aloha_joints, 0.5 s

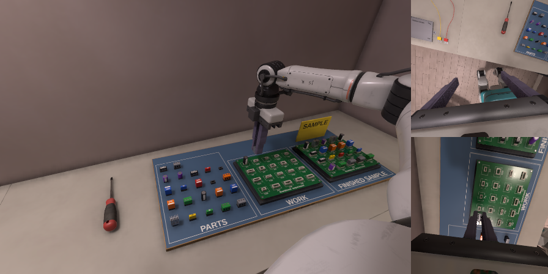R joints 113 80 -118 81 -85 85 -66, 419 -563 97, 0 0 -100, -91 41 0, 13. L joints 150 30 -110 97 141 -98 61, 349 130 397, 0 0 -100, 0 -100 0, 128. Torso joints 355. Base. Head -42 34. Camera 135 -60 522, 61 -56 -57, -68 -74 0
[2.616, 0.528, -1.922, 1.687, 2.463, -1.719, 1.062, 1.00, 1.978, 1.393, -2.067, 1.412, -1.482, 1.489, -1.149, 0.10, 0.355, 0.000, 0.000, 0.000, -0.741, 0.601]

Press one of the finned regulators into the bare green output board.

[2.616, 0.527, -1.923, 1.686, 2.463, -1.719, 1.062, 1.00, 1.960, 1.395, -2.068, 1.398, -1.485, 1.471, -1.164, 0.00, 0.355, 0.000, 0.000, 0.000, -0.740, 0.601]
